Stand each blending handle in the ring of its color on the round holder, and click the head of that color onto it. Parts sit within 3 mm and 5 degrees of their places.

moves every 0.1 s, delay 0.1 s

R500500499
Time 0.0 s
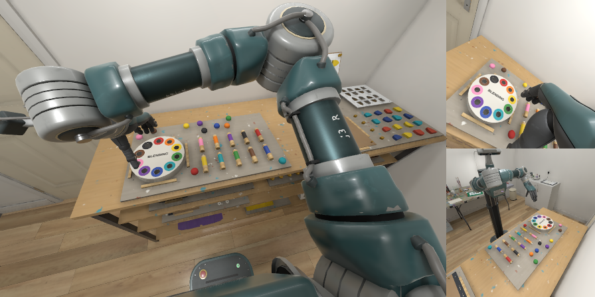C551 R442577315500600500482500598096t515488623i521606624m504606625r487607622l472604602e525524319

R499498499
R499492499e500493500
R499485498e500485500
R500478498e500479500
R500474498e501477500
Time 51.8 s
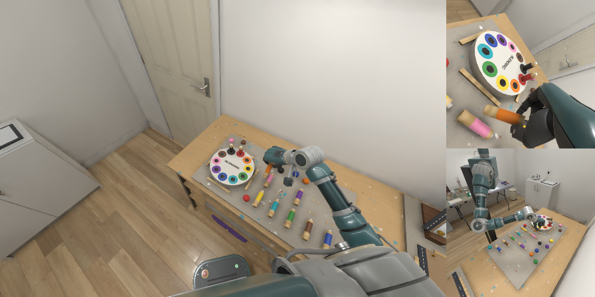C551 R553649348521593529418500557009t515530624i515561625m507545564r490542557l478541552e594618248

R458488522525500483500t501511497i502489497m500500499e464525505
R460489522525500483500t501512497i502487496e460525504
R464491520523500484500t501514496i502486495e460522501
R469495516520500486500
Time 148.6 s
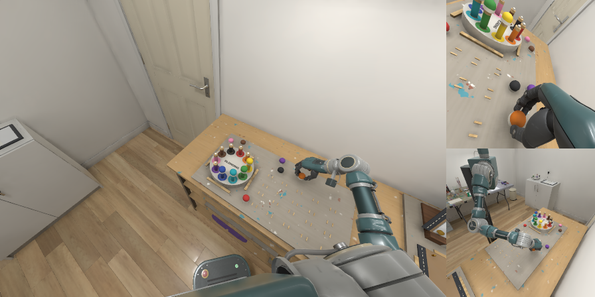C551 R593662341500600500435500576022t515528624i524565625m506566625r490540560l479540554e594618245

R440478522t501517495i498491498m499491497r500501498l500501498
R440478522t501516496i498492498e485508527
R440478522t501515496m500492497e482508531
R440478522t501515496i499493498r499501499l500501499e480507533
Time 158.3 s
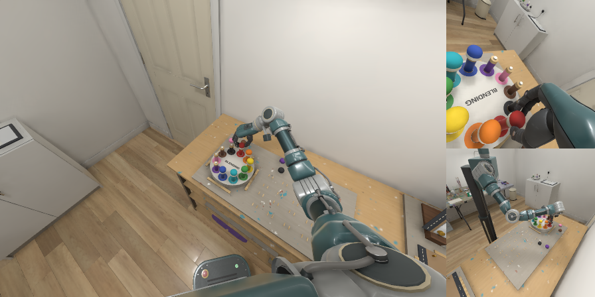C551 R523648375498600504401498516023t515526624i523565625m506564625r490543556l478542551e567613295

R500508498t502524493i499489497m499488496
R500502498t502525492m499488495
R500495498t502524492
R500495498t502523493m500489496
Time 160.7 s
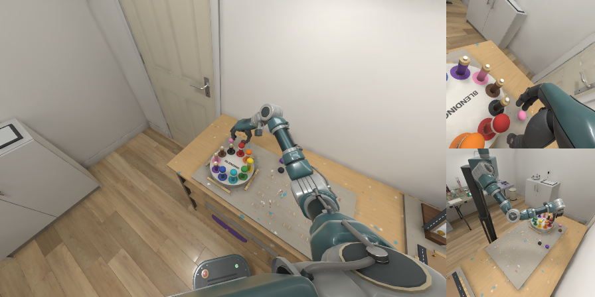C551 R521645384499600503411498546053t515513624i524581626m506580626r490541561l478540555e564612297

R488518543500531499500r500500502l500500502
R488517530500531499500r500500502
R488517519501531499500r500500502
R488517509501529500500l501500501
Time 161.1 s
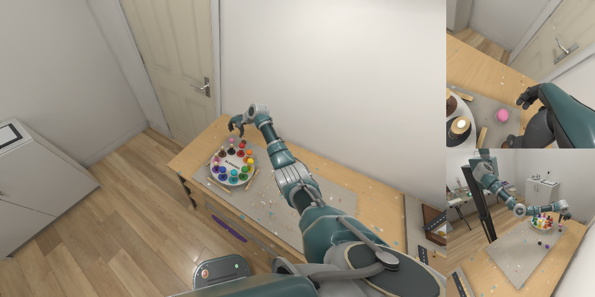C551 R517652402500600500439500579055t515512624i524582626m506582626r490540565l478540558e552609304

R488516502500527500500r500500501
R491513499500522500500l501499501
R493509499500516499500
R496505499500509499500
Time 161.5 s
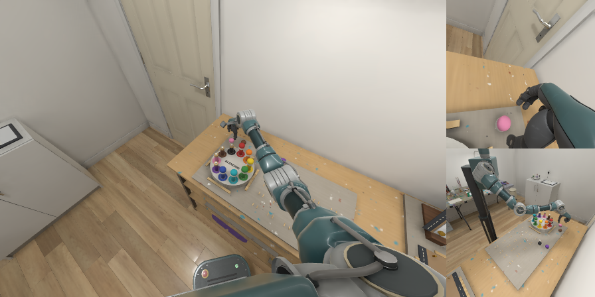C551 R513659405500600500473500596055t515512624i524582626m506582626r490540566l479539559e544612302

hold
hold
hold
hold
hold
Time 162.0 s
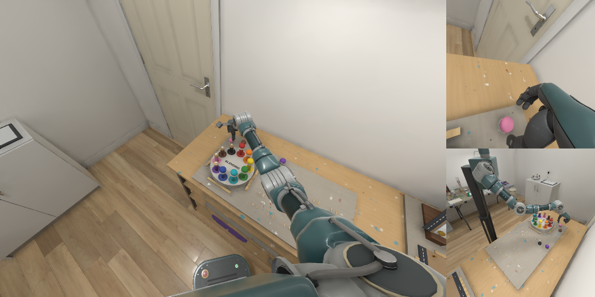C551 R512660405500600500480500598055t515512624i524582626m506582626r490540566l479539560e542612302

R500499498
hold
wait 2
R499510498t500504500i500496500m500496500
R499520498500501500500t500510500i500490500m500490500
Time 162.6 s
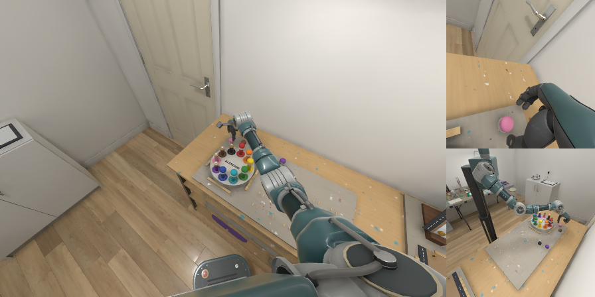C551 R512661405500600500480500598055t515512624i524582626m506582626r490540566l479539560e543612302

R499526498t500512500i500488500m500488500
R499522499t500511500i500487500m500487500
R499515498t500509500i500493500m500494500
R499507498t500503500i500495499m500495499
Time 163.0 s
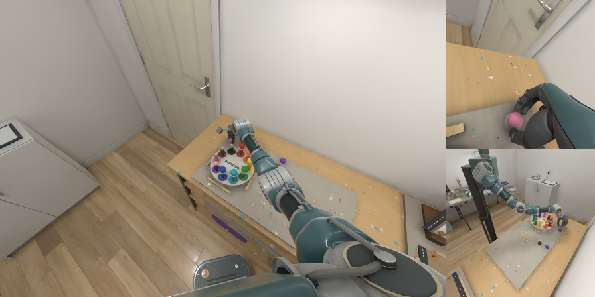C551 R512671404500600499481501598028t515525624i524567626m506567626r490540566l479539560e541613302

R499502498t500499499m500498499
R499502498t502512497i499492498m500493498r500500498l500501499
Rt503525492i498487496m500488495r500500497l500500497
R500499498t504534486i497483494m499484493
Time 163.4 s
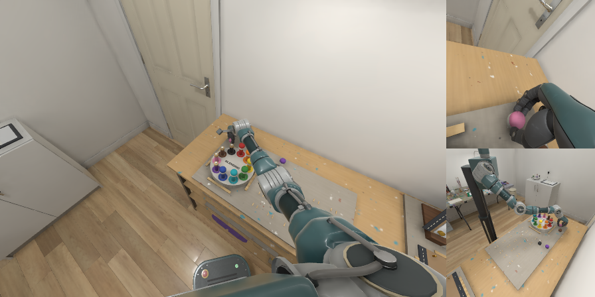C551 R512671405500600500481500598024t515526624i524564625m506564625r490540565l479539559e540613302

R500490498500499500500t504532488i497484495m499486494r500500497l501500497
R498478498500498500500t504529489r500500497
R493462496501497500500t503527491i498485495m500487495r500500497l501501498
R486454492500496500500t503522493i498487496m500490496r500500497l500500498
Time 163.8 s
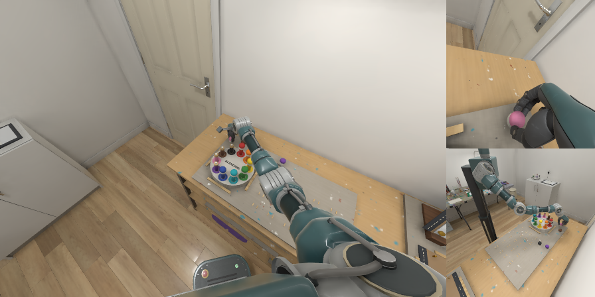C551 R512666404500600500479500598022t515528624i524564626m506564625r490540561l479539556e541613301

R474455484500495500500t502516495i498490497m500492497l500500498e504498501
R463462475500494500500t501512497i498493498m500494498r500501497l500500498e503500499
R465472461500494500500t501508498i499494498m500496499l500501498e505510489
R473477450499495500500i499495499r500501498e508518481
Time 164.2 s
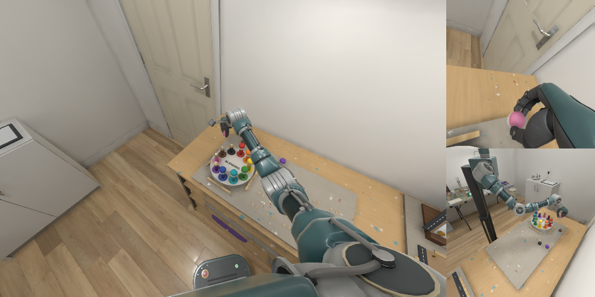C551 R500649397500600501472499596023t515526624i524564625m506564625r490541558l479540553e543614301

R482482442499496500500t501511498i499494499r500501498l500501499
R486484440499497500500t502516496i499492498m500493498l500501499
R488488444499497500500t502517495i499491497m500492497r499501499
R489492453500497500500t502516496m500493497r499502499
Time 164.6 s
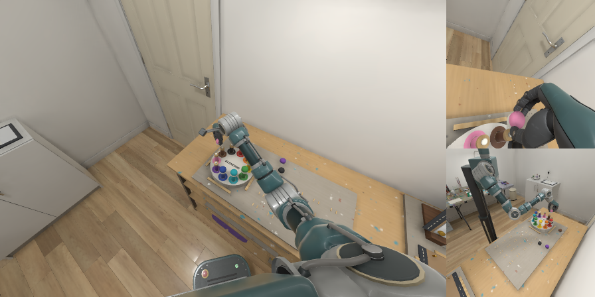C551 R492641372500600500467500594023t515527624i524564626m506564625r490542556l478541551e548623289

R493503469t502514497i499492498
R496512484499499500500t501513497m500494498
R498511494499499500500
Rt501512497i498493498m500495498
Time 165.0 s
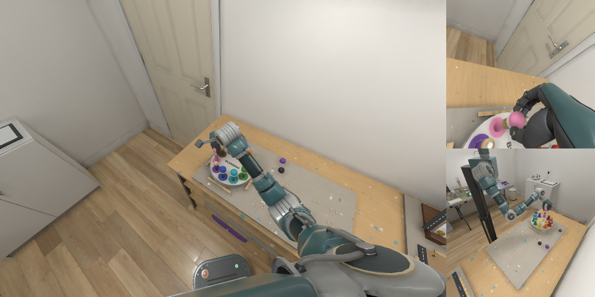C551 R491643364500600500465500594023t515526624i525564626m506564625r490543556l478541551e550626284

Rt501511497i498494498
Rt502510497m500496498
R500500499t502510498i499495499m500496499
R499502499501500501500t502513497i499493498m500495498
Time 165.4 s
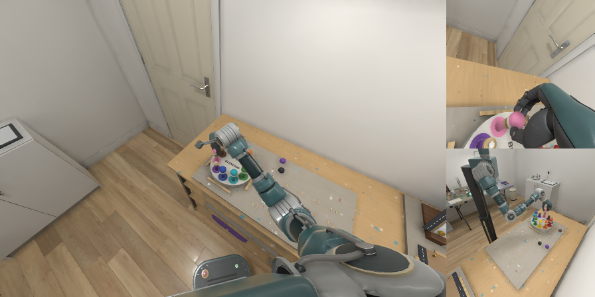C551 R491644363500600500464500593024t515526624i524564626m506564625r490543556l478541551e550627283

R499504498502500501500t502518495i499491497m500493497
R499505498
R499507498t501516496
R499508499t501517496
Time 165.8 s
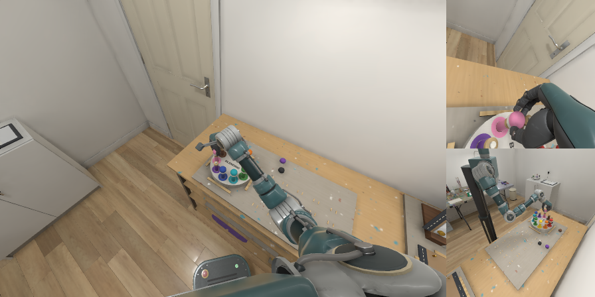C551 R491645363499600502464498593023t515526624i524564625m506564625r490543556l478541551e550627282

R499509499
R499510499
R499512498
hold
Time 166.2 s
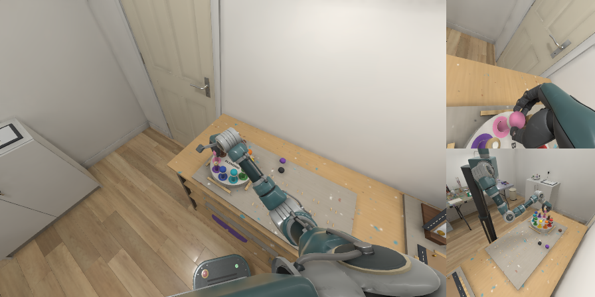C551 R490648364499600502464498593023t514526624i524563625m506564625r490543556l478541551e550628282

Rt503516496m499494498
R500501499
R500495498t504517495m500493498
R500494499t504519495
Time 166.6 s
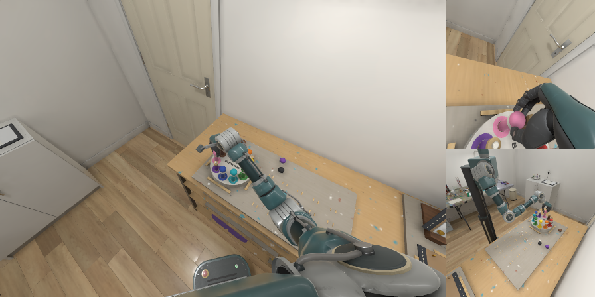C551 R490648364499600502464498593023t514526624i524564625m506564625r490543556l478541551e550628282

hold
hold
Rt502516495
Rt502515496
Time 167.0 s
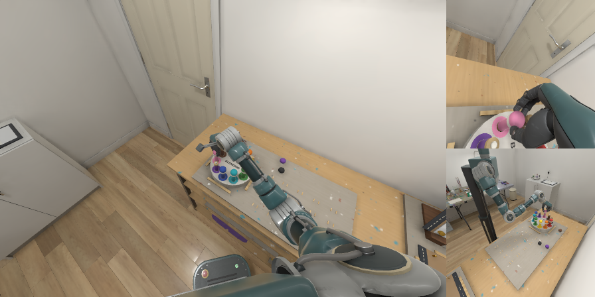C551 R491647363499600502464498593023t515527624i524564625m506565625r490543556l478541551e551628282

R499500499t501509498i499494499m500496499
R499502499t500502500i500499500m500499500
R499504498t500499500i500501500m500501500
Rt500499500i500501500m500501500
R499497499500499500500t500499500i500502500m500502500
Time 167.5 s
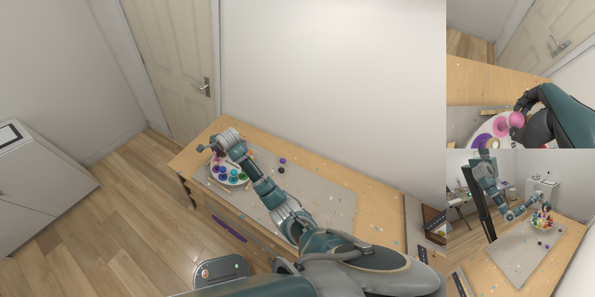C551 R491648363499600502464498593026t515525624i525566626m506566626r490543556l478541551e551628281

R501484499500497500500t500498500i500503500m500503500
R508472499500493500500t500494500i500508500m500508500r500499502l500499502
R525467500500487500500t500489500i499512500m500512500r501496503l501497503
R544473501500483499500t500489500i499512500m500512500r500499505l501498505
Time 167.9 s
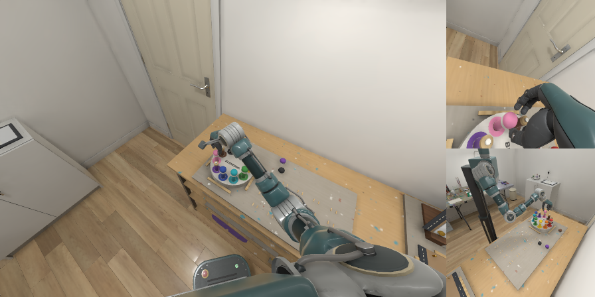C551 R493640363499600502458498591036t515521624i525572626m507572626r490542557l478541552e553626283

R560487502500482499500r500499503
R568501501499483500500r500501505
R571508501499484500500l500500502
R570509501500485500500
